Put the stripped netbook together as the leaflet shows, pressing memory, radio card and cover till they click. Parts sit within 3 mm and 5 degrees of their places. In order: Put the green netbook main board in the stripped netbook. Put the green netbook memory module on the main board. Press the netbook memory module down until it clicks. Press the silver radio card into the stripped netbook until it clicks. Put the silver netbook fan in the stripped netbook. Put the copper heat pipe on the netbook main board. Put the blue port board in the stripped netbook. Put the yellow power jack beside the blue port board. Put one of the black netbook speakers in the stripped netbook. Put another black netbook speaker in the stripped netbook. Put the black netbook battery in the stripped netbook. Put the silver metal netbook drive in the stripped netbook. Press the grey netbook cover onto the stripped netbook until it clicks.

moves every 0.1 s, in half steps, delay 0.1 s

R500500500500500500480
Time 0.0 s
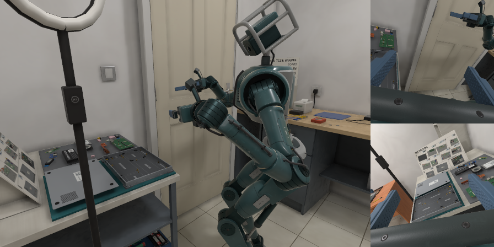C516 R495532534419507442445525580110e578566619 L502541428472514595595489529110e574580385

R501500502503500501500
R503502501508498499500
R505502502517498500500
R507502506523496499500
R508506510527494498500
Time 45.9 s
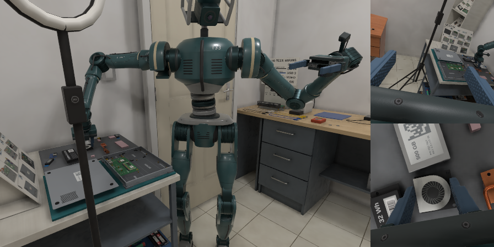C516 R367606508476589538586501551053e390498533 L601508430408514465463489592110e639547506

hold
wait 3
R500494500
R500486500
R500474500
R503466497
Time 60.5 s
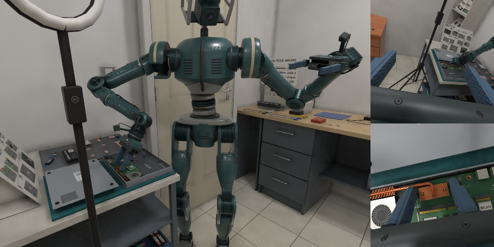C516 R431603444454582465440500580053e398526500 L601508430408514465463489592110e639547506

R493466505501508497491
R482468509502518495500
R469476519503530492500
R454486530506544489500
R445490535506552487500
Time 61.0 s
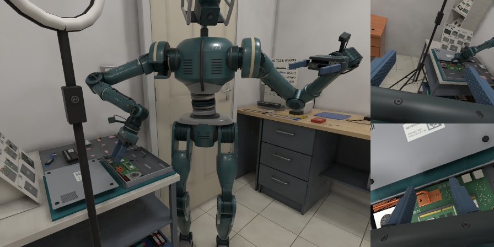C516 R424595448453586478459501591053e395521504 L601508430408514465463489592110e639547506

R443492536505556485500
R445494535504558483500
R445494535502558484500
R445494535500556483500
R444496533498558484500
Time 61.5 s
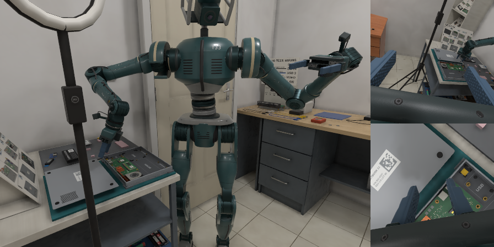C516 R409594457462593504511500599044e391514514 L601508430408514465463489592110e639547506

R446498531496558484500
R447500530494556485500
R448500532492556486500
R447500530490558487500
R447502528488556487500
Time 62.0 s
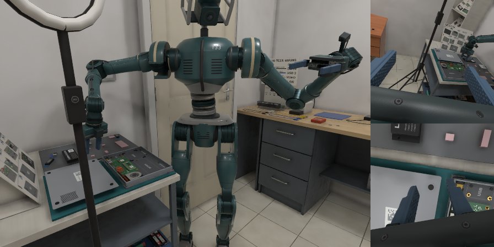C516 R394593465482597514562500579044e390506524 L601508430408514465463489592110e639547506

R447500528487556488500
R447500528485558491500
R446500526486558493500
R445500524484556493500
R443500525483556496500
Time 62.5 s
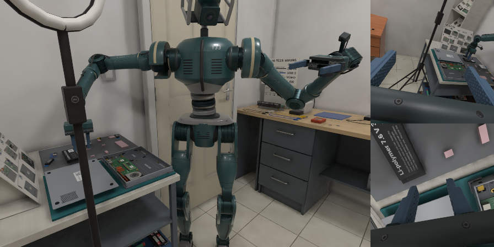C516 R379594472497600507594500535044e390499532 L601508430408514465463489592110e639547506

R441500526483556496500
R443502525482556499500
R441502526483556500500
R441502526484556502500
R441506524484558504500
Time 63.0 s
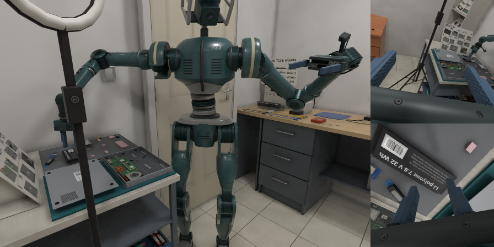C516 R363594478498600492598500482044e391494537 L601508430408514465463489592110e639547506

R439508525483558507500
R439510525484556509500
R438510527485556510500e501502508
R438512527487556510500
R435510526487556512500
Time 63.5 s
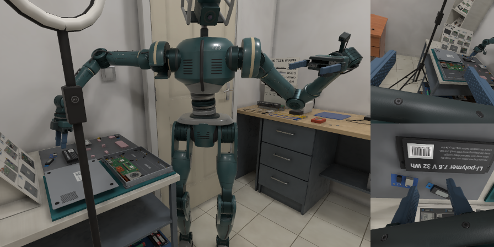C516 R346597485483597482574500433044e391493538 L601508430408514465463489592110e639547506

R444514527490550513500
R453516521492542512500
R466516516494530507500
R480514510497518503500
R493510505
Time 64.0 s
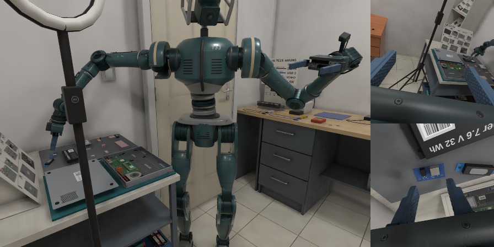C516 R335601490471594484547500412044e391496536 L601508430408514465463489592110e639547506

R498504501
hold
hold
R501506497498500501500
R501512497
R501520497
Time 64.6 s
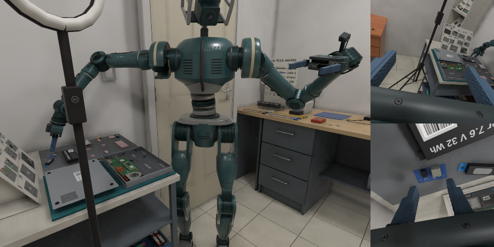C516 R335603490470594484546499411044e391498535 L601508430408514465463489592110e639547506

R503524497
R503524497
R500520500
R500512500
R500506500
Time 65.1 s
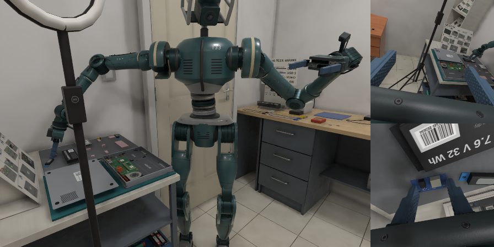C516 R335608489470594484546499411044e390501532 L601508430408514465463489592110e639547506

R500504500
hold
R500500500
R500500500497500499477
hold
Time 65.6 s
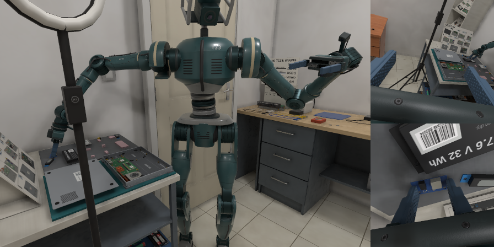C516 R335609489470594483546498411040e390501532 L601508430408514465463489592110e639547506

R500500500500500500500
hold
hold
hold
R500494500
R500486500
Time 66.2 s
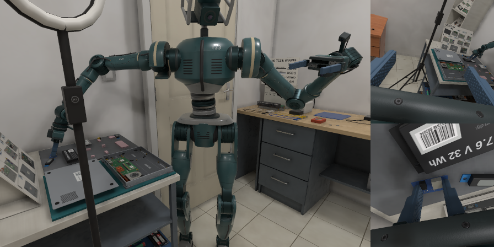C516 R335609489470594483546498411032e390501532 L601508430408514465463489592110e639547506

R500474500
R504466500
R516464498500490500500
R534464493500478500500
R556466488502466499500
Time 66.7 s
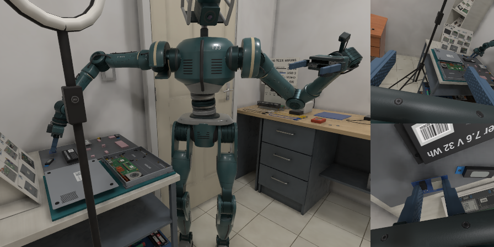C516 R338601489471594481551499414032e391494537 L601508430408514465463489592110e639547506

R576470484503454501500
R588478484501446502500
R593484484500444500500e514474533
R595490483501444497500e512478523
R595494483501444497500e509482516
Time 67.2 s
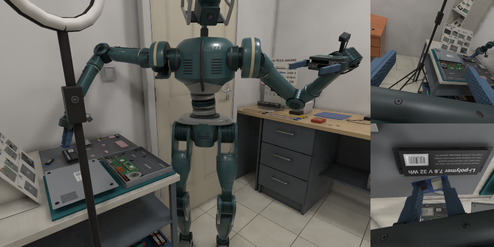C516 R359594485481594471584500446032e394485545 L601508430408514465463489592110e639547506

R597498484502442499500
R595496483500442500500
R595500485499444498500
R595502485499444498500
R595504485500444500500
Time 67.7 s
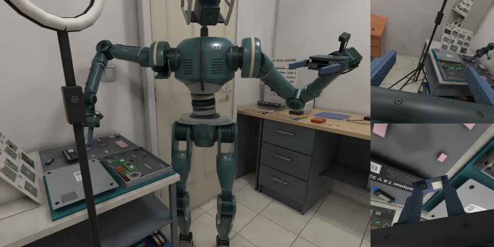C516 R385593482499594465600500497032e395482547 L601508430408514465463489592110e639547506

R595506485500442500500
R595512485501442497500
R592516487501446497500
R579520492500454500500
R562520494500462500500
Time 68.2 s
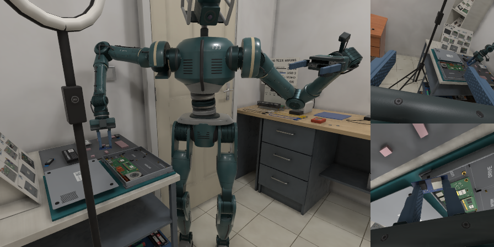C516 R411596479517594469588500547032e393487542 L601508430408514465463489592110e639547506

R539518495500476500500
R518514497500490500500
hold
R500502500
hold
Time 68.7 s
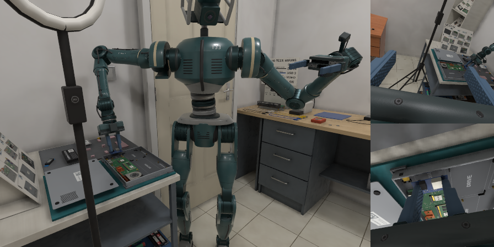C516 R418599478521594472580500560032e392490540 L601508430408514465463489592110e639547506

hold
R500502500499500498500
R500504500
R499510498499500498500
R497516499499500498500
R498518501499500498500
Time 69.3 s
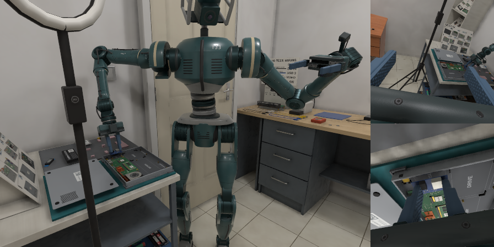C516 R418601478522593472580499560032e392491539 L601508430408514465463489592110e639547506

R500516500
R500514500
R500512500
R500508500
R498506501
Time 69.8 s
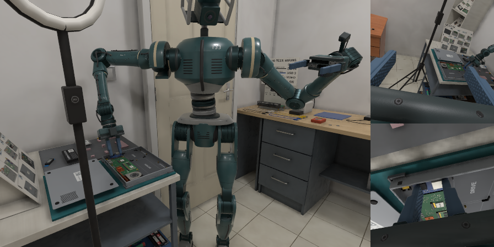C516 R418605478523593471580499560032e391494537 L601508430408514465463489592110e639547506

hold
hold
hold
R498500501500500500510
R498500501500500500507
R500500500
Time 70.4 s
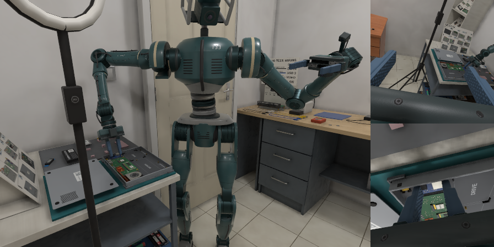C516 R417605478523593471580499560038e391494537 L601508430408514465463489592110e639547506

hold
R502496499
R500490500
R500482500
R501472502
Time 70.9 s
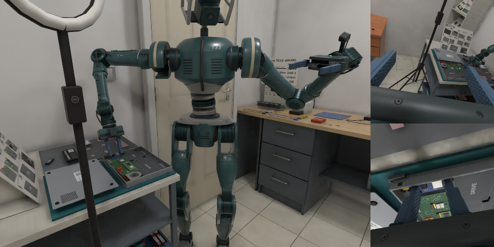C516 R417604478523593471580499560039e391492538 L601508430408514465463489592110e639547506

R494466511503498503500
R484466524509496507500e511472526
R470470544516492513489e514470529
R456478567523488519500
R445484583527484524500
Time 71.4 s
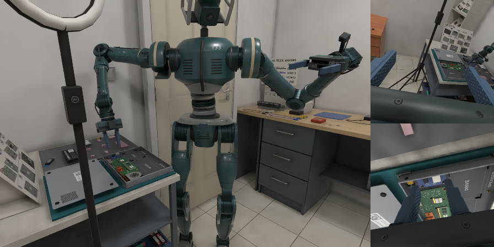C516 R413595485517597480577500564031e394484545 L601508430408514465463489592110e639547506

R441488589528484527500
R438492592529484529500
R439496594529484529500
R439500594529484529500
R435500591530484531500e503492503
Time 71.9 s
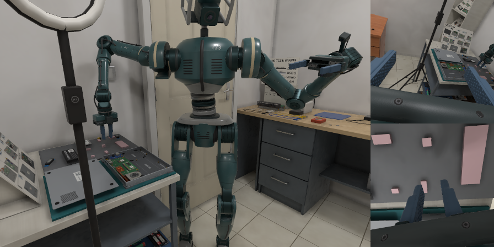C516 R396593510491599507566501575028e397475547 L601508430408514465463489592110e639547506

R435502589528484532500
R437504588524484533500
R439510589524484533500
R439516585524484533500
R445522576521484530500
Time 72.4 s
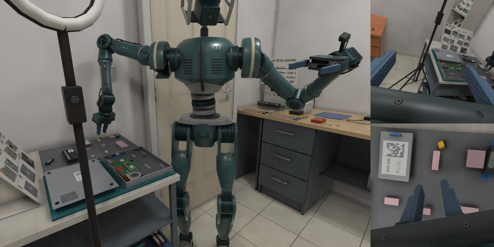C516 R378595534459588526554500584028e396477546 L601508430408514465463489592110e639547506

R451526565518486527500
R465524547513490521500
R481518527507494512500
R492510512
R497504503
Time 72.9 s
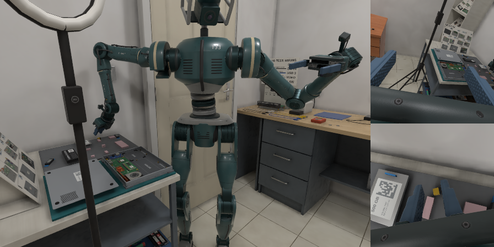C516 R368601547441575531546500589028e393486542 L601508430408514465463489592110e639547506

R501500502500500500500
hold
hold
R500504500
R501510502
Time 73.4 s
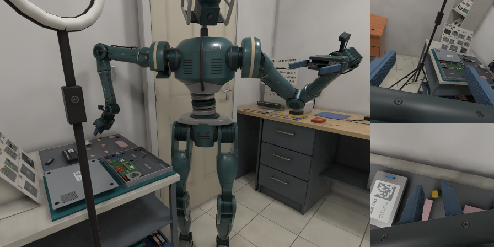C516 R368601547441574531546500589028e393486542 L601508430408514465463489592110e639547506

R501514502
R501516502
R501516502
R501514502
R500510500
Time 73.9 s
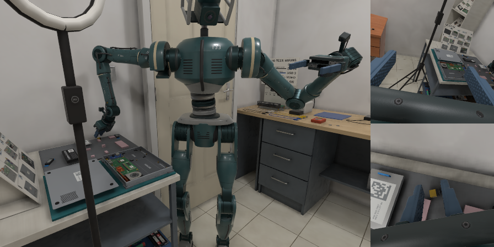C516 R368605548441574531546500589028e392490540 L601508430408514465463489592110e639547506

hold
R500502500
R500500500501500502482
hold
R500500500
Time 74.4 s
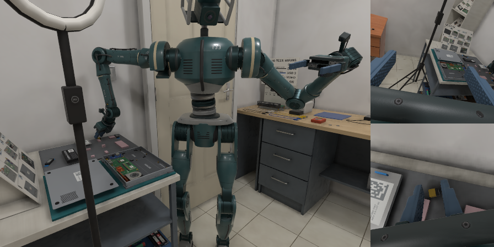C516 R368606548440574531546500589021e392491540 L601508430408514465463489592110e639547506

hold
hold
hold
R500494500500500500494
R500486500500500500504
R500474500
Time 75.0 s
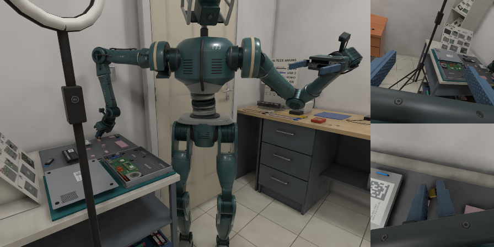C516 R368605548440574531546500589015e392489540 L601508430408514465463489592110e639547506

R502464495500498500500
R511462478500492500500
R518464460503482501500e509474518
R529468434505472502500
R536474414506466504500
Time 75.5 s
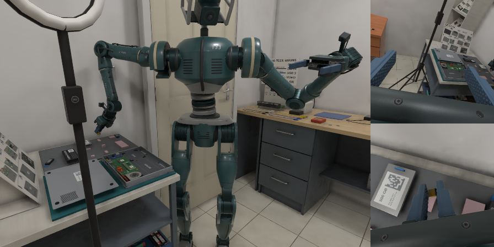C516 R372595539436573524534498594015e394482544 L601508430408514465463489592110e639547506

R543480403508462503500
R546484400508460503500
R546490400508458503500
R547496399508458503500
R549500398509458501500
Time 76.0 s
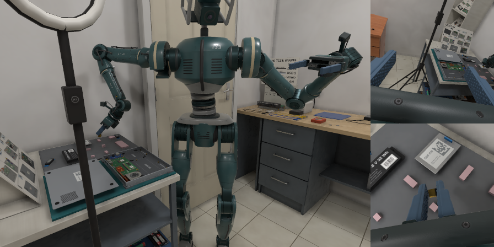C516 R385591513429570504497491600015e392490539 L601508430408514465463489592110e639547506

R549500398509458501500
R549502398509458501500
R547506399509460501500
R549510398511460500500
R547514403510462498500
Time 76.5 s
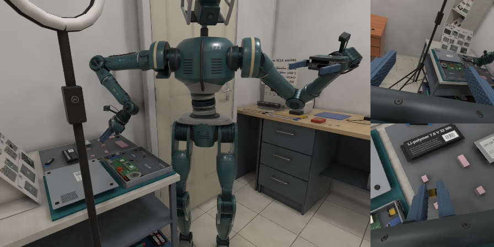C516 R399592485431570483460482590015e390505530 L601508430408514465463489592110e639547506

R542520418510466498500
R536522434508472499500
R522520459504482498500
R510514481
R502508495500498500500
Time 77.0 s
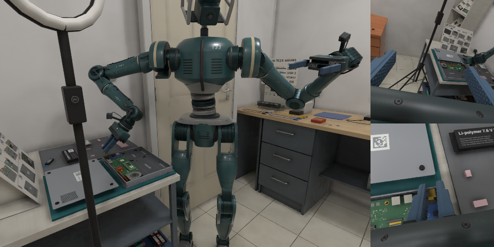C516 R407597470436572473442478578015e391515523 L601508430408514465463489592110e639547506

R502504499500498500500
hold
hold
hold
R498504501498502501500
R498510501
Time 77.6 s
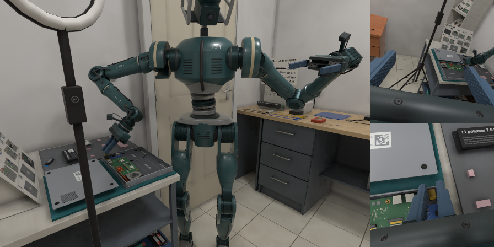C516 R407597470436572473442478578015e392516522 L601508430408514465463489592110e639547506

R499516503499500503500
R501518502
R500518500
R500516500
R500512500
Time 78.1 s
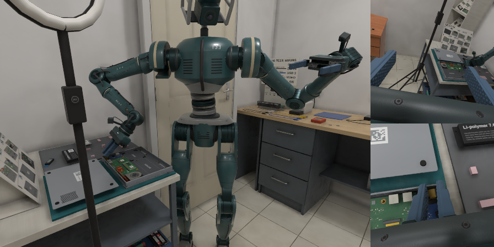C516 R407602470435571472442478578015e392519521 L601508430408514465463489592110e639547506

R500508500
Re500500494
R500502500
hold
hold
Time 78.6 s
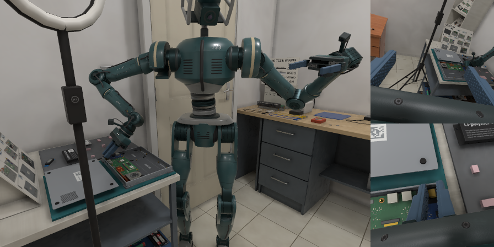C516 R407603470435571472442478578015e392519520 L601508430408514465463489592110e639547506

R500502500500500500510
R500502500500500500507
hold
hold
R500498500
R500492500
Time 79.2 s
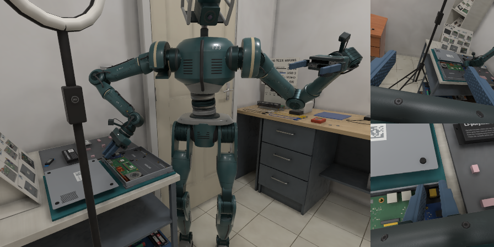C516 R407603470435571472442478578022e392519520 L601508430408514465463489592110e639547506

R499480498
R497468499
R489464500497502497540
R476466499491506493540
R457472500487510490538
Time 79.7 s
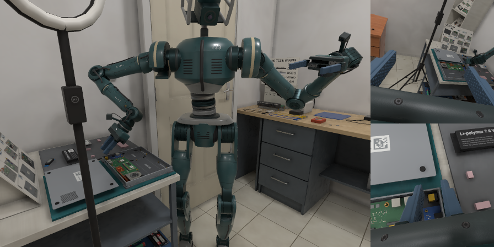C516 R404595470436572471443482580037e391512524 L601508430408514465463489592110e639547506

R437476500483514485500
R421482497481516484500
R413490499485518484500
R406494502493520488500
R399498502499520492500
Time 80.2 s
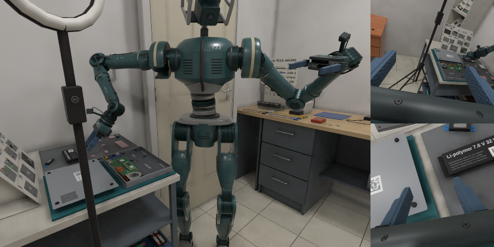C516 R383591470442576472456499590066e390497534 L601508430408514465463489592110e639547506

R396502503501520493500
R394506504501520493500
R396512503502520495500
R399522502502520495500
R408530503502520495500
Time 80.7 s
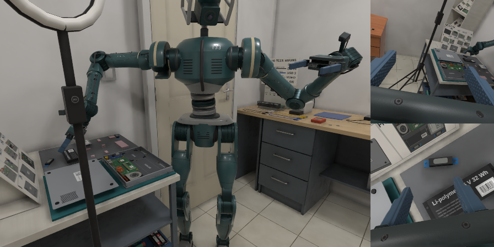C516 R355594470442580484473500596066e390498533 L601508430408514465463489592110e639547506

R422532504500516496500
R445530503500510496500
R468524502501506497500
R487514501
hold
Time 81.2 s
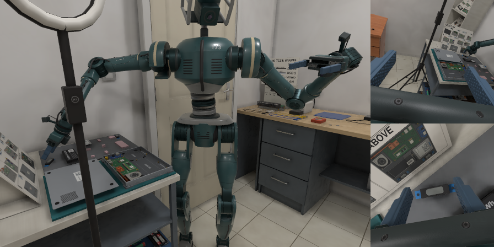C516 R341601470444582490482500598066e390505528 L601508430408514465463489592110e639547506

hold
hold
hold
R500506500500502500500
R502512499
R504518498
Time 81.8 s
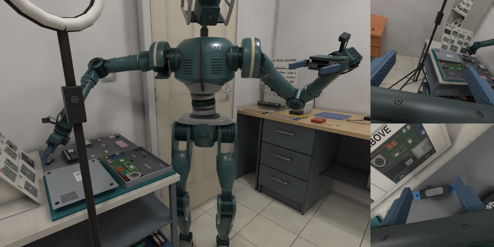C516 R342603470444582490483500599066e390506527 L601508430408514465463489592110e639547506

R502522499
R500520500
R500516500
R500512500
R500508500
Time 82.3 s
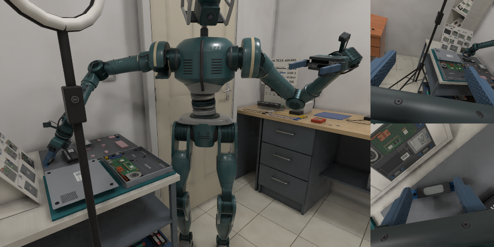C516 R342607470444582490483500599066e390509526 L601508430408514465463489592110e639547506

hold
hold
R502500499500500500477
hold
R500500500
hold
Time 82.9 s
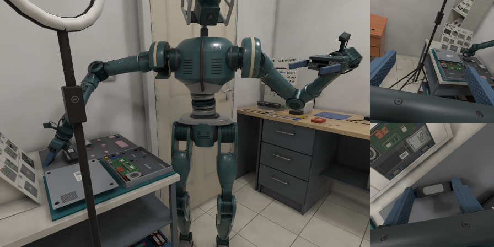C516 R342608470444582490483500599053e390509525 L601508430408514465463489592110e639547506

hold
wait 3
R500494500
R500486500
R500474500
R500466500
